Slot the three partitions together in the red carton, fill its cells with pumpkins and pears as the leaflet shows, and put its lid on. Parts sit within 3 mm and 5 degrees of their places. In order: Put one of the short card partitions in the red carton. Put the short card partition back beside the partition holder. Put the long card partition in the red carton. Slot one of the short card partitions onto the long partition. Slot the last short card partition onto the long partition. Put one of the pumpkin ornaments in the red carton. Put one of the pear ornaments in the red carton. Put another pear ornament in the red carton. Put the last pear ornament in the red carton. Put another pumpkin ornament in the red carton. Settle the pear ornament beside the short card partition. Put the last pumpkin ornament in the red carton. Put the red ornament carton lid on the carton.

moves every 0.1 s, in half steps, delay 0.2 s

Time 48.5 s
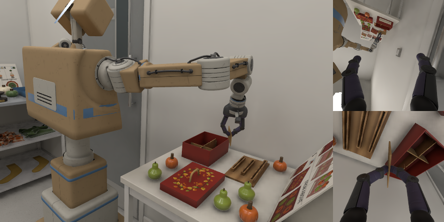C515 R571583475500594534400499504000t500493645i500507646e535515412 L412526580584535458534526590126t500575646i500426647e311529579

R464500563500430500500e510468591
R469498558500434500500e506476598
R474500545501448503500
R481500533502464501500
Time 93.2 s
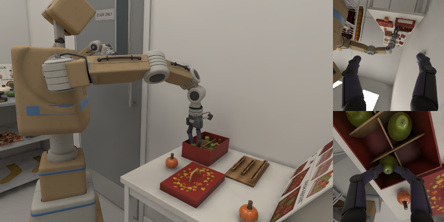C515 R537602480505600508535506407023t500480646i500520646e489517442 L438526574557535425571526566126t500575646i500426647e347529618

hold
R496498495
R497498494
hold
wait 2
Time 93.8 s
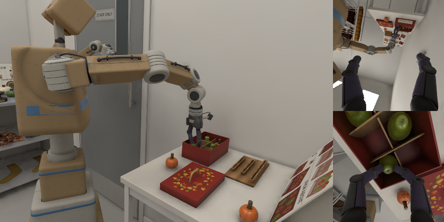C515 R537602480505600508535506407023t500480646i500520646e490516442 L438526574557535425571526566126t500575646i500426647e347529618

R495478497
R496454495
R499434486500502500500
R503428470501504498500
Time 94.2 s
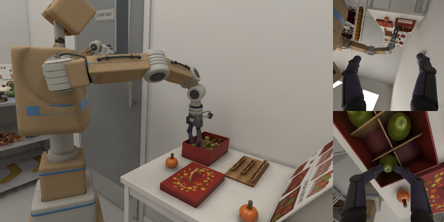C515 R537598480505600508535506407023t500480646i500520646e489513441 L438526574557535425571526566126t500575646i500426647e347529618

R511446440501510494500
R519472410501516489500t500499500
R523492394500518488500i500501500
R525500390500520488500
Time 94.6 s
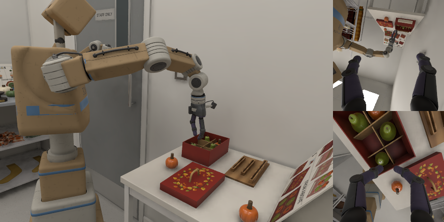C515 R540587468510599508529505404024t500480646i500520646e491505428 L438526574557535425571526566126t500575646i500426647e347529618

R526504393501520487500
R524504392501520487500
R524504392501518487500
R524504392499520486500
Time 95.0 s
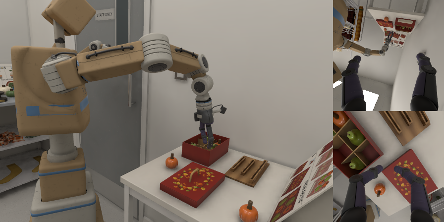C515 R546588446521598506515503401025t500479646i500520646e490505408 L438526574557535425571526566126t500575646i500426647e347529618

R524504392498520487500
R526504393498520487500
R527504391496520486500e483524444
R527504391496520486500e484524452
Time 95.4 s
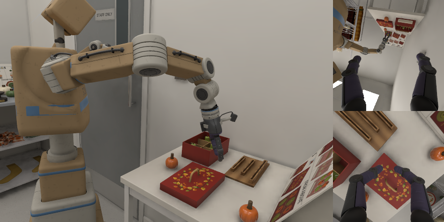C515 R551589426529596503503502400025t500479646i500520646e488507396 L438526574557535425571526566126t500575646i500426647e347529618

R526504393496520486500
R526504393496520486500
R524504396496520486500e485524466
R522502404496518486500
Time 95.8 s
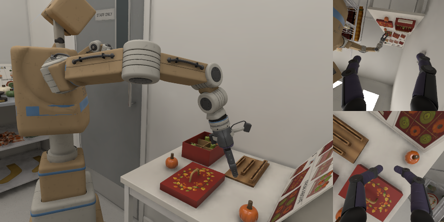C515 R558590403538592496489500401025t500479646i500520646e484511385 L438526574557535425571526566126t500575646i500426647e347529618

R517502425497514489500
R513500450498508492500
R506498473
R500496491499502497500
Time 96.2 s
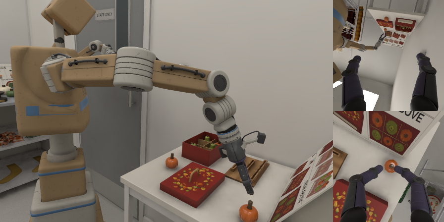C515 R563592384545589489477500403025t500479646i500520646e481515378 L438526574557535425571526566126t500575646i500426647e347529618

hold
hold
hold
hold
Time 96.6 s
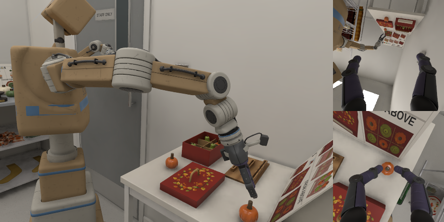C515 R564592383546588489476500403025t500479646i500520646e481516378 L438526574557535425571526566126t500575646i500426647e347529618

R496498502
R495498504
hold
R497496501
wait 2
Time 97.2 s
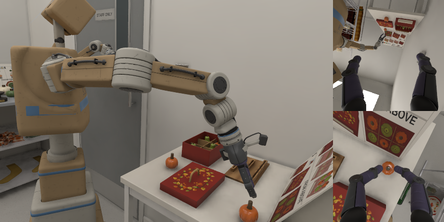C515 R563592383546588489476500403025t500479646i500520646e481516378 L438526574557535425571526566126t500575646i500426647e347529618

R497510501
R497524501
R498534499
R498534499t500504500i500495500
R497530501500500500500
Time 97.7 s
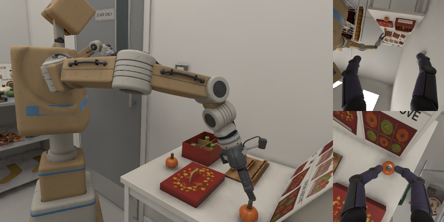C515 R564596383545588489476500403025t500479646i500520646e481518378 L438526574557535425571526566126t500575646i500426647e347529618

R497524501
R498512499t500504500i500495500
Ri500495500
Rt500504500i500495500
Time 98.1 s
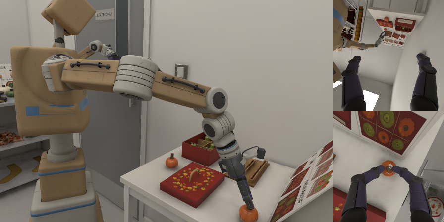C515 R564602383545588488476500403016t500483646i500515646e482520379 L438526574557535425571526566126t500575646i500426647e347529618

R497498501t500504500i500495500
R497498501t500499501i500499500
Rt500502499i500494498
R498494499t500505497i500489495
R498478499t500508496i500487494
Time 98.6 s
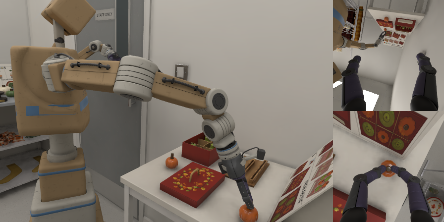C515 R564602383545588489476500403010t500486646i500512647e482520379 L438526574557535425571526566126t500575646i500426647e347529618

R497458501
R497434501t500509497
R496418502
R495414518500496500500t500508497
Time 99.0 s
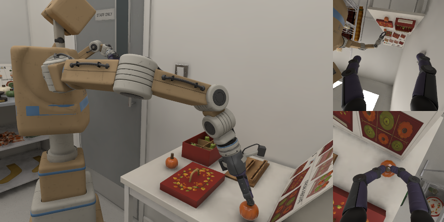C515 R564598383546588489476500403007t500487645i500510646e481519378 L438526574557535425571526566126t500575646i500426647e347529618

R491422536500492500500
R489444565502488501500
R485470588502482501500
R483488603502478501500
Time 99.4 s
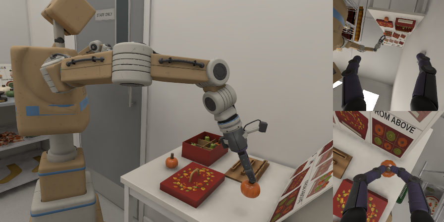C515 R563580389546588491480501402007t500487645i500510646e480510378 L438526574557535425571526566126t500575646i500426647e347529618

R482496605502478501500
R482498605502478501500
R480500604502478501500e518488538
R480500604504478500500
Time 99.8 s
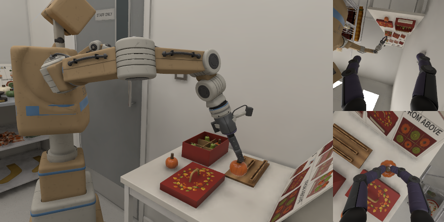C515 R559578411547588499495501400007t500487645i500510646e483509383 L438526574557535425571526566126t500575646i500426647e347529618

R482500605504478500500
R482500605503478502500
R482500605503478502500
R482500605503478499500
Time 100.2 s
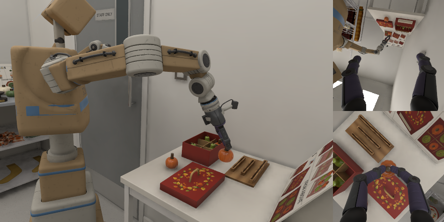C515 R556579430546588506509503400007t500487645i500510646e485507389 L438526574557535425571526566126t500575646i500426647e347529618

R482500600503478499500
R481498602504476500500
R482500605503476502500
R483500603502478501500
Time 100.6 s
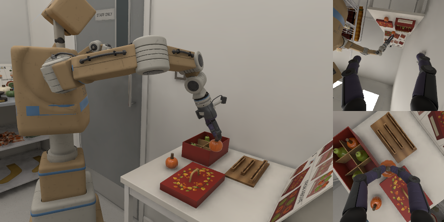C515 R553580453544589515525504403007t500487645i500510646e489507401 L438526574557535425571526566126t500575646i500426647e347529618

R484500601503478499500
R482498600504478500500
R484498590503480499500
R487500571502484501500
